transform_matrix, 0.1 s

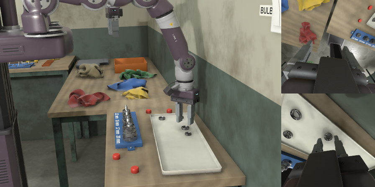R 525 -214 41, 0 0 -100, 59 -81 0, 38. L 361 249 332, 0 0 -100, 0 -100 0, 94. Base. Camera 82 -1241 473, 25 93 -28, 96 -27 -4
right matrix: 0.811 0.585 0.002 0.525 0.585 -0.811 0.003 -0.214 0.004 -0.001 -1.000 0.041; gripper: 0.038
left matrix: 1.000 0.000 0.004 0.361 0.000 -1.000 0.005 0.249 0.004 -0.005 -1.000 0.332; gripper: 0.094
base: 0.000 0.000 0.000

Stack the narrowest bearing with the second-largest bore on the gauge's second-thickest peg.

right matrix: 0.811 0.585 0.007 0.527 0.585 -0.811 0.002 -0.214 0.007 0.002 -1.000 0.034
left matrix: 1.000 0.000 0.005 0.361 0.000 -1.000 0.005 0.249 0.005 -0.005 -1.000 0.332
